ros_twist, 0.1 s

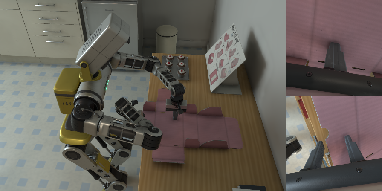R 280 -18 8, 47 0 -88, 88 0 47, 45. L 457 79 15, 1 0 -100, -100 -1 -1, 0. Base. Camera 377 -956 1140, -7 73 -68, 100 9 -1

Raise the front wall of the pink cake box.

right_twist: {linear: {x: 0.032, y: 0.004, z: 0.037}, angular: {x: 0.02, y: 0.03, z: 0.00}}
right_gripper: {position: 0.045}
left_twist: {linear: {x: 0.000, y: -0.001, z: -0.004}, angular: {x: 0.00, y: 0.00, z: 0.00}}
left_gripper: {position: 0.000}
cmd_vel: {linear: {x: 0.000, y: 0.000}, angular: {z: 0.00}}
